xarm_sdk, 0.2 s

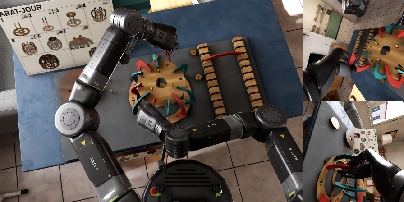R 368 203 161, 52 -12 -84, 32 94 7, 0, tips 15 38 124, 24 52 126, 6 54 125, -10 43 56, -22 42 51. L 579 150 268, 32 -11 -94, 32 95 0, 0, tips 14 -41 123, 24 -50 124, 6 -53 125, -10 -43 56, -22 -42 51. Base. Camera 138 190 1165, 27 1 -96, 0 -100 -1
right.set_servo_cartesian([368.3, 202.6, 160.8, 175.2, 32.1, 158.5])
right.set_gripper_position(0)
right.move_thumb(15.0, 37.7, 124.1)
right.move_index(24.3, 51.8, 125.8)
right.move_middle(6.0, 53.6, 125.2)
right.move_ring(-10.2, 42.8, 56.0)
right.move_little(-21.9, 41.7, 50.6)
left.set_servo_cartesian([578.8, 150.2, 267.7, 179.9, 20.0, 161.5])
left.set_gripper_position(0)
left.move_thumb(14.1, -41.3, 123.3)
left.move_index(23.6, -50.1, 124.1)
left.move_middle(5.5, -53.4, 124.6)
left.move_ring(-10.1, -42.7, 55.8)
left.move_little(-21.9, -42.0, 50.8)
base.move(0.0, 0.0, 0.0)

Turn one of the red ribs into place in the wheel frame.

right.set_servo_cartesian([368.2, 202.6, 160.7, 175.2, 32.0, 158.5])
right.move_thumb(17.1, 54.6, 118.1)
right.move_index(21.6, 42.1, 121.9)
right.move_middle(5.5, 46.8, 121.9)
right.move_ring(-10.7, 43.3, 56.0)
right.move_little(-21.6, 41.7, 50.5)
left.set_servo_cartesian([578.7, 150.4, 267.8, 179.9, 20.0, 161.5])
left.move_thumb(10.3, -55.5, 117.2)
left.move_index(22.0, -46.9, 122.6)
left.move_middle(5.1, -41.4, 117.7)
left.move_ring(-10.3, -42.9, 55.6)
left.move_little(-21.2, -41.2, 51.6)
base.move(0.0, 0.1, 0.0)
